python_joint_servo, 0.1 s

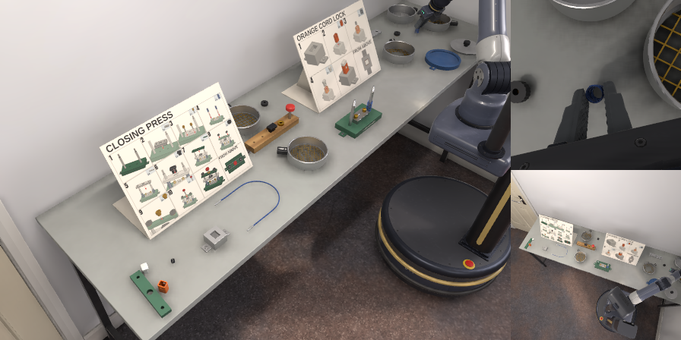R joints 44 51 67 19 41 140, 552 -403 42, 43 -12 -90, -27 -96 0, 19. Torso joints 436. Base. Camera -286 1557 1060, 49 -51 -71, -71 -70 0
arm.servo_j([0.761, 0.884, 1.167, 0.327, 0.708, 2.448])
arm.gripper.move(0.019)
torso.move(0.436)
base.move(0.000, 0.000, 0.000)

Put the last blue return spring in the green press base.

arm.servo_j([0.759, 0.857, 1.161, 0.314, 0.739, 2.466])
arm.gripper.move(0.016)
